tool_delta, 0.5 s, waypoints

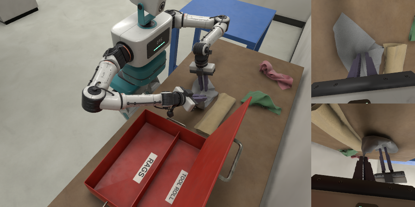R 248 803 720, 77 46 45, -50 0 86, 3. L 288 883 867, 23 97 -13, 84 -26 -47, 16. Base. Camera 904, 0 76 65, 100 -1 0

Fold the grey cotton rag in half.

R500500500500499499498 L500513492515499500513 B500500500
